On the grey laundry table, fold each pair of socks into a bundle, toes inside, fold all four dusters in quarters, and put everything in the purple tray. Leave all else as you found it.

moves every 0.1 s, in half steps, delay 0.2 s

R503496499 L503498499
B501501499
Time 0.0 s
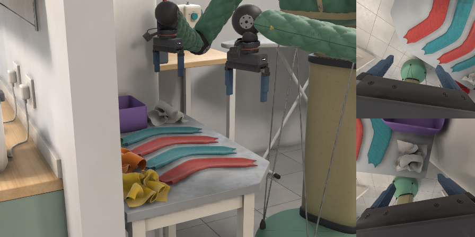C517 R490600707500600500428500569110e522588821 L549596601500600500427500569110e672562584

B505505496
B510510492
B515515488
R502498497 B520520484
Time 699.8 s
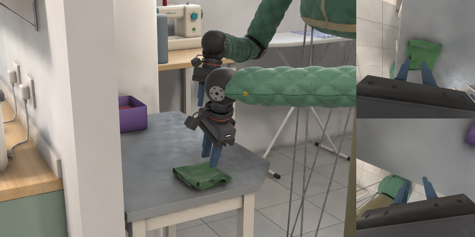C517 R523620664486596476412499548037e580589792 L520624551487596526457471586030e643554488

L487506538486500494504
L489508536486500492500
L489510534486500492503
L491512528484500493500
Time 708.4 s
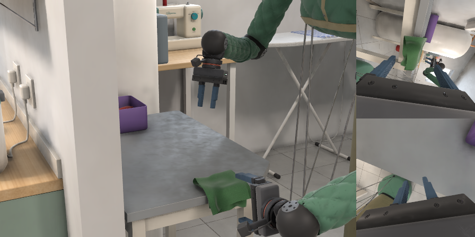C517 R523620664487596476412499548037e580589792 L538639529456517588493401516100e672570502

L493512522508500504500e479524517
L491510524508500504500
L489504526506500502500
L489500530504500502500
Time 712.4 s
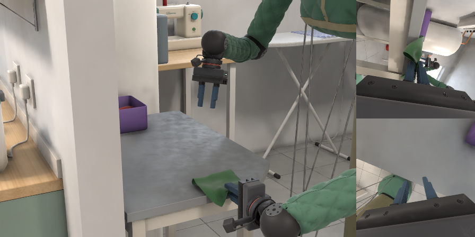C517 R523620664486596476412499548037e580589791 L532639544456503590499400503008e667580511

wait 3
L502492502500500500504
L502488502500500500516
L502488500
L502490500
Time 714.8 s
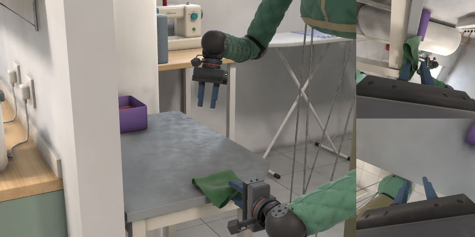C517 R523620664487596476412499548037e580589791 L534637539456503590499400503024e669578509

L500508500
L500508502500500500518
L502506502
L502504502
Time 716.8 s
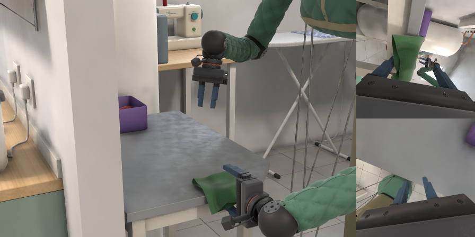C517 R523620664486596476412499548037e580589791 L531638545456504590498400503096e667579511

L506484492
L506484492500500500492
L504484492
L504488496500500500486
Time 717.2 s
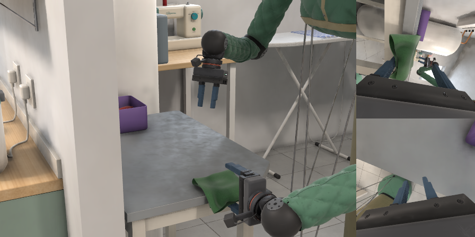C517 R523620664486596476412499548037e580589791 L532636543456503590499400503090e669577509

hold
L502498502500500500487
L502502500
L502502500500500500487
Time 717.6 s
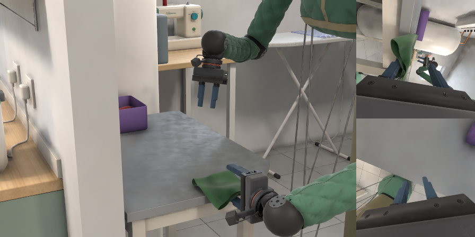C517 R523620664486596476412499548037e580589791 L533633541456503590499400503070e670576508

L502502502
hold
L500500502
hold
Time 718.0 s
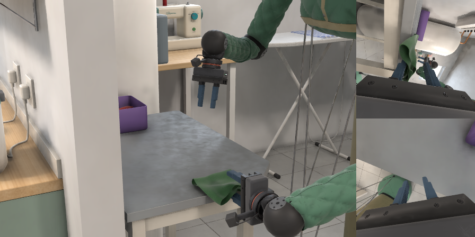C517 R523620664487596476412499548037e580589791 L533634541456503590499400503044e669577508

hold
L502496502
L502496502500500500491
L502500502
L502504502500500500486
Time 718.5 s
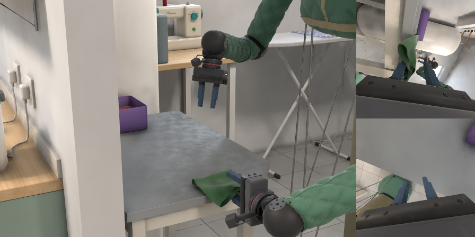C517 R523620664487596476412499548037e580589791 L533635541456503590499400503044e669577508

L502506502
L500506502500500500491
L500508504
L500508504498500500491
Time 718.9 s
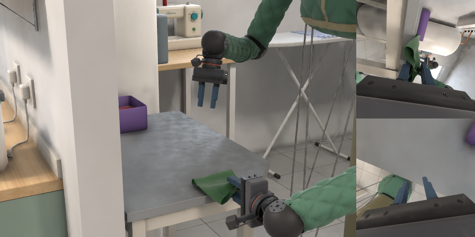C517 R523620664486596476412499548037e580589791 L533636541456503590499400503026e669577509

L500508504
L500506502500500500495
L502504502
L502502502
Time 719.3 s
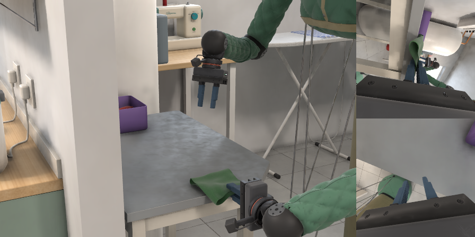C517 R523620664487596476412499548037e580589791 L533638541456504590499400503007e668578510

hold
hold
hold
L500488504492500498500
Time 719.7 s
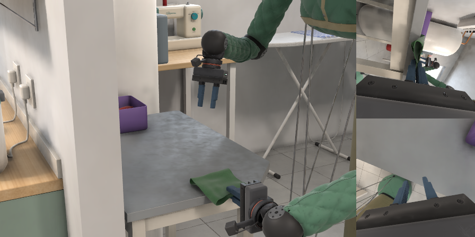C517 R523620664486596476412499548037e580589791 L533640541456503590499400503004e667579510

L500480506484500493500
L500476506480500491500
L500474506480500491500
L500470506480500491500
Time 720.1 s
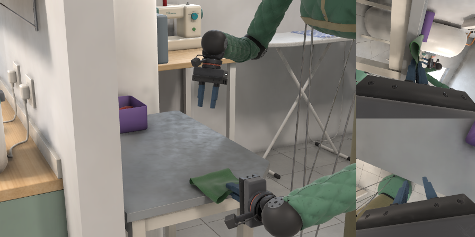C517 R523620664487596476412499548037e580589791 L532637542456511589495401510004e669576508

L500466508480500489500e499452458
L498464508480500489500e498450456
L498464510480500491500e493450460
L496464512476504491500
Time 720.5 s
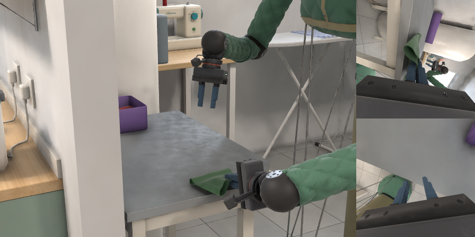C517 R523620664486596476412499548037e580589792 L532631543457527586488404524004e671567500

L494462514472508489500
L491458516472508489500
L489454518472508489500
L487452520472510491500
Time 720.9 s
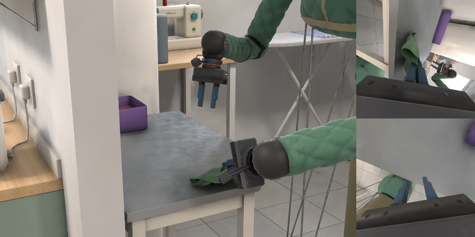C517 R523620664486596476412499548037e580589792 L530624546463545581483411541004e669555490

L483450521470510491500
L481450525472508489500
L481452527472508489500
L479454529472510489500
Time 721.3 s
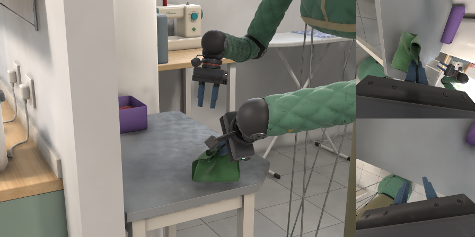C517 R523620664486596476412499548037e580589792 L527615550472563572480423560004e662545483

L477454531470510489500
L477458531470510489500
L477460533472510491500
L475464535474516495500
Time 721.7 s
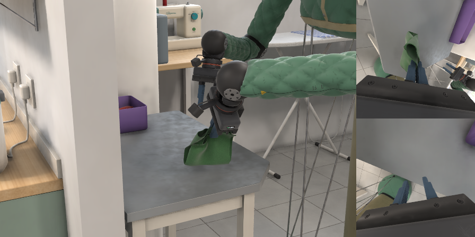C517 R523620664486596476412499548037e580589792 L522606556482579559479438576004e651541481

L473466539476522499500
L471468543478526501500
L466468547478526503500
L464470551478526503500
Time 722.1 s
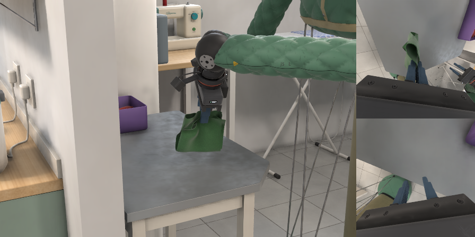C517 R523620664487596476412499548037e580589792 L516599563491589545488454588004e636544482

L462470555478526501500
L458470559476526501500
L456472557476526503500
L454472560478526503500
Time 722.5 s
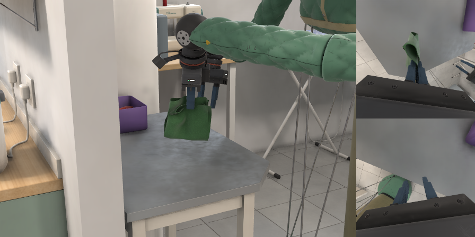C517 R523620664486596476412499548037e580589792 L508593574497595532506468595004e618547488

L456476561478526503500
L454478562478526503500e392494550
L454482560478526501500
L452484562478526501500
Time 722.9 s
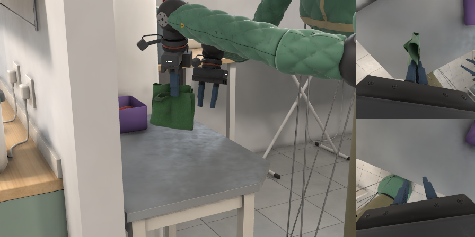C517 R523620665487596476412499548037e580589792 L498588586500599516526485595004e597548497

L452488560478526503500
L452490560482524507500
L452492558486522512500
L452494558488522512500
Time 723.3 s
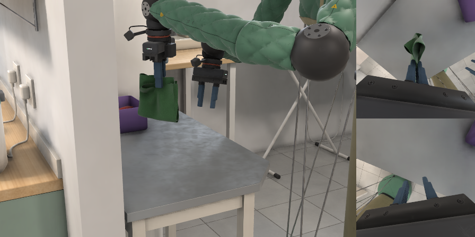C517 R523621665487596476412499548037e580589792 L487586599500600500544500590004e576546508

L446494562488522512500
L446494564488522512500
L444494564488522514500e434480560
L442494564488522514500
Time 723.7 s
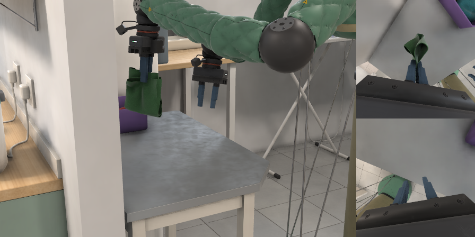C517 R523620665486596476412499548037e580589792 L475585612491599491557512581004e562544519

L442494562490522512500
L444494562490522512500
L444494560488522512500
L444494556488522512500
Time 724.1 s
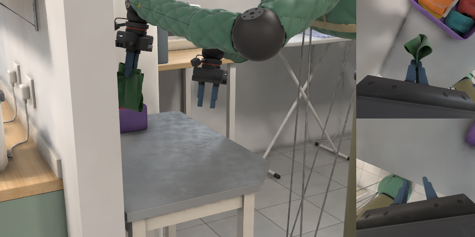C517 R523621665487596476412500548037e580589792 L462585627481597485568524569004e549540532

L446496554488522512500
L448496552490522514500
L450494548490522512500e464476555
L471496527494514508500e477482535
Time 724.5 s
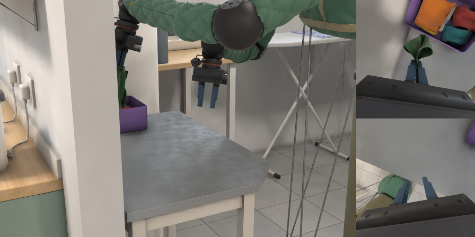C517 R523621665487596476412500548037e580589791 L449584639471593480575535555004e539536545

L492494508
hold
hold
hold
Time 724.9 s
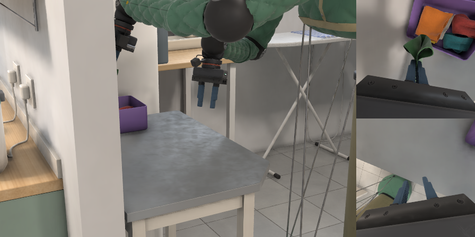C517 R523621665487596476412500548037e580589791 L444584644465591479578541548004e534532551

hold
L504498500
L504498498
L504498496
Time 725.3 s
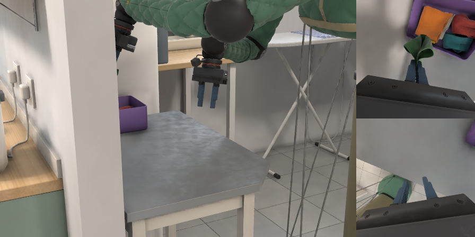C517 R523620665487596476412500548037e580589791 L444584644465591479578541548004e534532551

hold
hold
hold
L479498519496502504500
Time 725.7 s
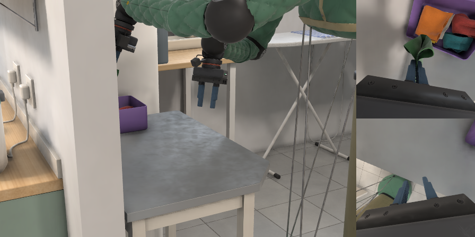C517 R523621665487596476412500548037e580589791 L444584644465591479578541548004e535532551

L455500538494504508500
L444504550494506510500
L444506548496506510500
L444508546496506512500
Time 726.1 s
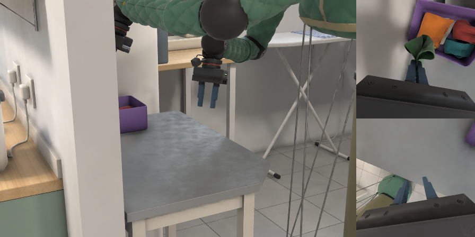C517 R523620665487596476412499548037e580589792 L439585648463590478577544546004e532532557

L449510540496504512500
L453512536496504510500
L459512529496506510500e484494559
L469512519496506512500
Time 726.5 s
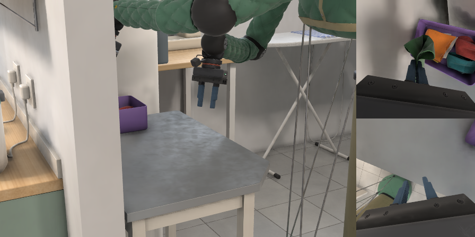C517 R523621665487596476412500548037e580589791 L425588659455586476575551541004e527531570

L478514511496506510500
L486516504496504506500
L492518498498500504500
L496520498
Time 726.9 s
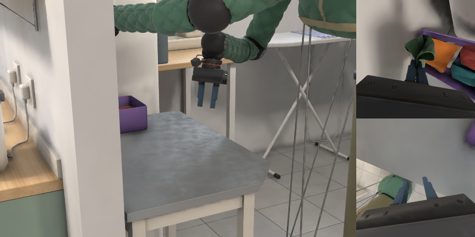C517 R523621665487596476412500548037e580589791 L418592663449582475574557536004e525530578

L496524498500500502500
L496522498
L498522496
L500518496500500502500
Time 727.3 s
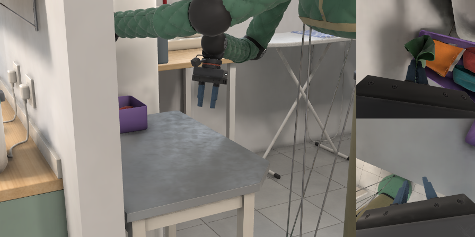C517 R523620665487596476412500548037e580589791 L417598663448581474573558536004e526532581

L500512498
L502504498
L502498498
hold
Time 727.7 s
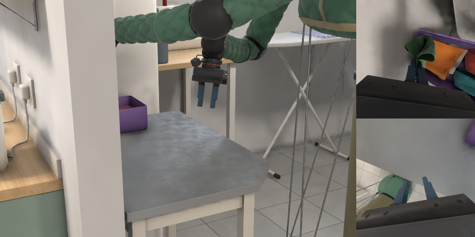C517 R523620665487596476412500548037e580589791 L416602663447581474572559536004e526535582

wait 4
L504494498
hold
hold
hold
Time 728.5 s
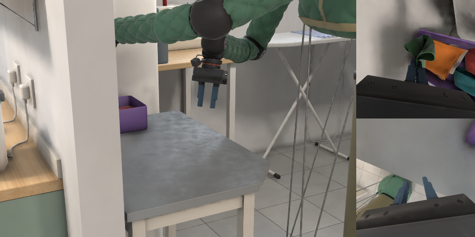C517 R523620665487596476412500548037e580589791 L416602663447581474572559536004e526535582

L498502494498500504500
L494508488496502508500
L490514486496502508500
L491516484496500508500
L492516488496500508500
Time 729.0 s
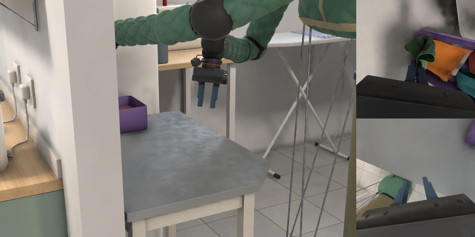C517 R523620665487596476412500548037e580589791 L415603661445579473571562535004e527535582

L496516492498500508500e499506518
L502518496498500506500
L508516498498500504500
L514516504
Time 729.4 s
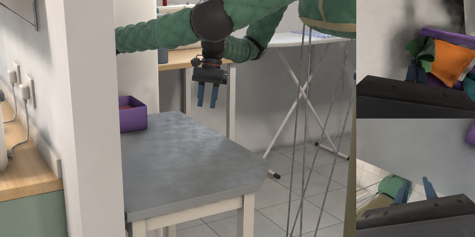C517 R523621665487596476412500548037e580589791 L413608659441575471567566534004e527536582

L520516507500500502500
L522518509
L524518509498500504500
L524518509
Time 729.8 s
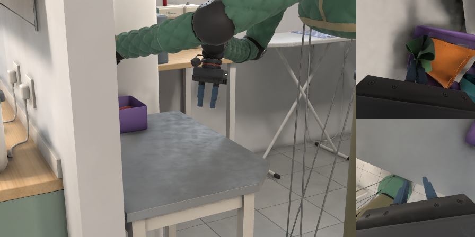C517 R523620665487596476412500548037e580589791 L415612660440574470566567533004e528539583

L524518509
L524520509500500502500
L526520511498500504500
L528520511
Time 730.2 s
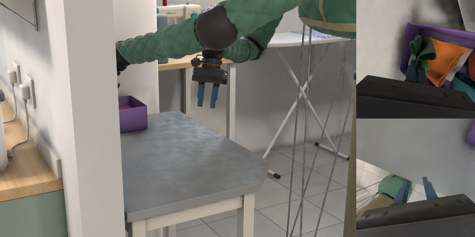C517 R523620665487596476412500548037e580589791 L420617663439573470565568533004e530542583

L526520511e503512518
L526520511500500502500
L526518511
L522514509498500502500
